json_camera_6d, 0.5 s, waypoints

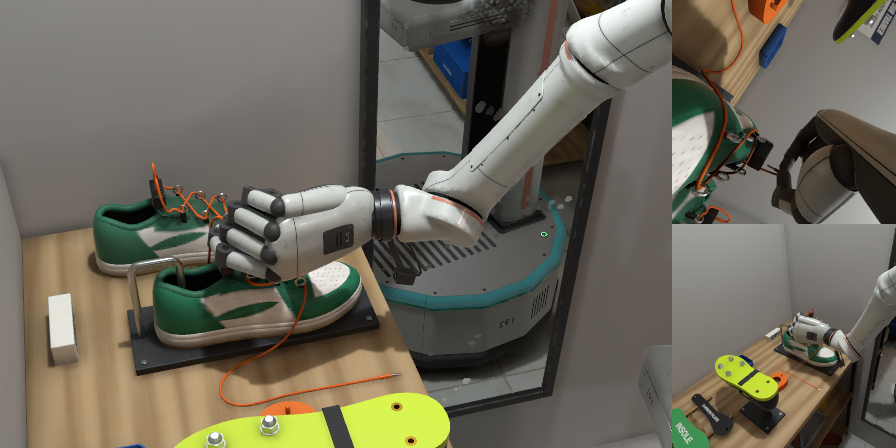R -146 -5 1207, -86 -27 43, -50 48 -72, 0, tips 25 58 155, 26 75 157, 9 63 89, -14 60 80, -31 59 72. Base. Camera 918, 0 -78 -62
{"arm": {"position": [-0.146, -0.005, 1.207], "rotation": [0.014, 0.833, 0.554, -0.504, 0.484, -0.715], "gripper": 0.000, "thumb": [0.025, 0.058, 0.155], "index": [0.026, 0.075, 0.157], "middle": [0.009, 0.063, 0.089], "ring": [-0.014, 0.060, 0.080], "little": [-0.031, 0.059, 0.072]}, "base": [0.000, 0.000, 0.000]}

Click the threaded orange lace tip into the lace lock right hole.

{"arm": {"position": [-0.147, -0.002, 1.211], "rotation": [0.015, 0.828, 0.561, -0.504, 0.490, -0.711], "gripper": 0.000, "thumb": [0.028, 0.079, 0.142], "index": [0.031, 0.055, 0.143], "middle": [0.009, 0.063, 0.089], "ring": [-0.015, 0.060, 0.080], "little": [-0.031, 0.059, 0.072]}, "base": [0.000, 0.000, 0.000]}
